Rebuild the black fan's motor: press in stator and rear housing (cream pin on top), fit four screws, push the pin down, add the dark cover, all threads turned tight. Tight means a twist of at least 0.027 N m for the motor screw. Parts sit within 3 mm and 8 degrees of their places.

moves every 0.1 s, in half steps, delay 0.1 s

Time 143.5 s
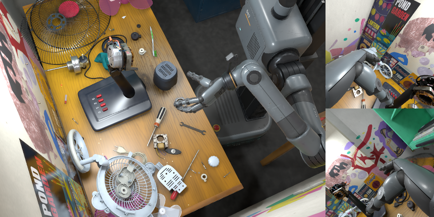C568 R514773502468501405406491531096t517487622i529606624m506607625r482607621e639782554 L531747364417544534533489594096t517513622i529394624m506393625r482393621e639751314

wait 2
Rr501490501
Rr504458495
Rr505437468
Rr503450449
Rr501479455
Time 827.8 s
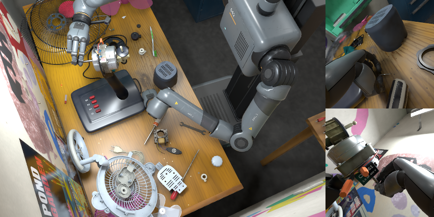C568 R439747391486558420504419441001t517539623i524556624m506557624r486543556e507764498 L504847393500600500532500405004t518468608i525439609m506456575r487460567e592802341

L502504501
L502508501
L503506499
Lt500501500
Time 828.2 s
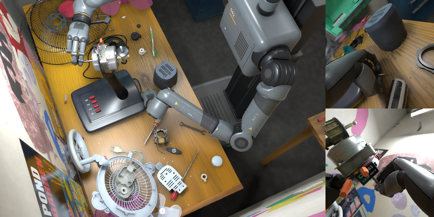C568 R439747391486558420504419441001t517539623i524556624m506557624r486543556e507764498 L505847393500600500532500405004t518468607i525439609m506456575r487460567e592802341

hold
L502502501
Lt500498501i500502501
Lt500496501i500504501
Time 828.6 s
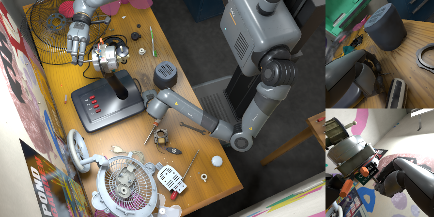C568 R439747391486558420504419441001t517539623i524556624m506557624r486543556e507764498 L505847393500600500532500405004t518468607i525439609m506456575r487460567e592802341

Li500505500
Lt500497500i500505500
Rt504527487i499483492m500487494 Lt500497500i500505500
Li500505500
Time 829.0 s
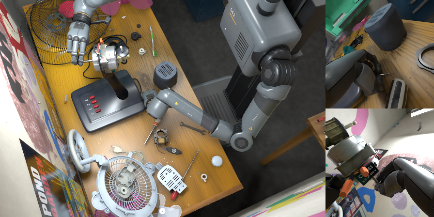C568 R439747391486558420504419441001t517539623i524556624m506557624r486543556e507764498 L505847394500600500532500405000t518464607i525445609m506456575r487460567e592802341

Lt500497500i500504500
Lt500497500
Lt500501500
Lt500499499i500502498m500500499r500500499
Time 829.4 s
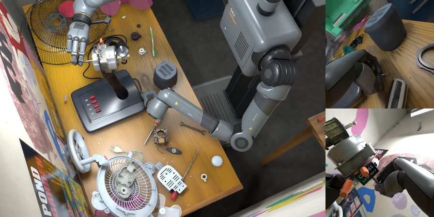C568 R439747391486558420504419441001t517539623i524556624m506557624r486543556e507764498 L505847394500600500532500405000t518461607i524448609m506456575r487460567e592802341

Lt500498499i500503498m500500497r500500497
Li500503498
Li500503499m500500497r500500497
Lm500500497r500500497
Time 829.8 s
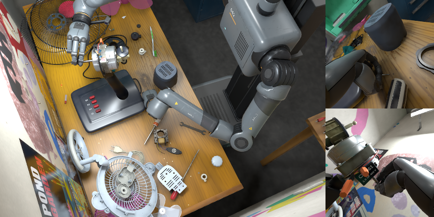C568 R439747391486558420504419441001t517539623i524556624m506557624r486543556e507764498 L505848394500600500532500405000t517462607i524450608m506456572r487460564e592803341

Lm500500497r500500497
Lt501497499m500500497r500500497
L503500499
L503496499m500500497r500499498
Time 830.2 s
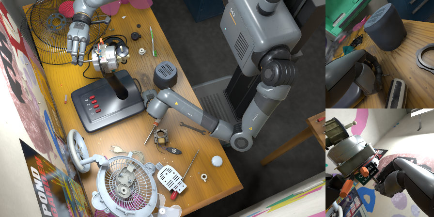C568 R439747391486558420504419441001t517539623i524556624m506557624r486543556e507764498 L505847394500600500532500405000t517462607i524450608m506456568r487460560e593803341

L503490499
L502484501
L504478500i500503498m500499499r500499499
L507474500
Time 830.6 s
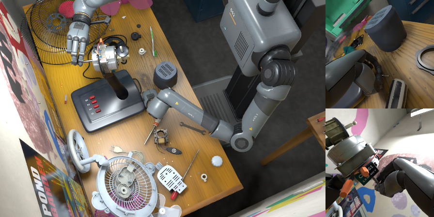C568 R439747390486558420504419441001t517539623i524556624m506557624r486543556e507764498 L505845393500600500532500405000t517461607i524450609m506456566r487459558e593802340

L510466499
L509462501
L507472500
hold
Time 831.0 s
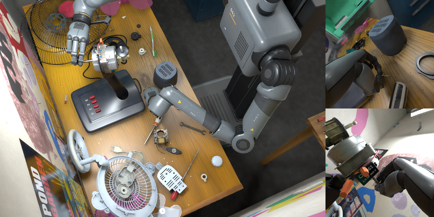C568 R439747390486558420504419441001t517539623i524556624m506557624r486543556e507764498 L507838393499600500532500405000t517461607i524450608m506455565r487458558e593801338

hold
hold
R502498501500498500500 L503482499
R503498499500496500500 L505462499498500503500
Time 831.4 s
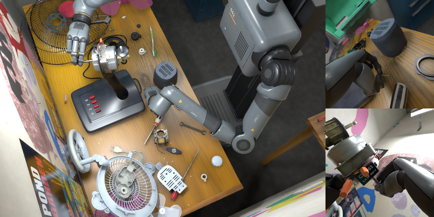C568 R439747390486558420504419441001t517539623i524556624m506557624r486543556e507764498 L507838393500600500532500405000t517461607i524450608m506455565r487458558e593801338

R503498499499496497500 L507452497492496516500
R504498498499494497500 L507452497486490531500
R504498498500494500500 L508456495479490546500
R504498498500494500500 L506462494475492557500
